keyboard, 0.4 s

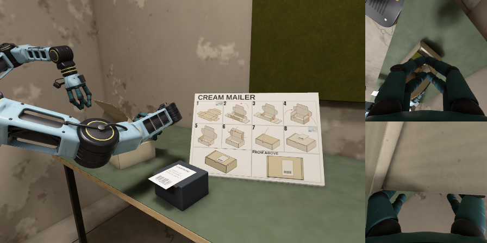R -181 260 881, -59 42 68, -64 -76 -8, 90, tips 19 -53 131, 19 53 131, -19 53 131, -19 -53 131. L -438 150 917, 24 97 6, 9 -8 99, 0, tips 18 5 131, 19 -7 131, -19 -5 131, -19 8 131. Base. Camera 374, -1 26 97, 100 4 0

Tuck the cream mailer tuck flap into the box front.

R> x1 L> d6 r12 s20 i1 e15 j5 thumb 0 1 -1
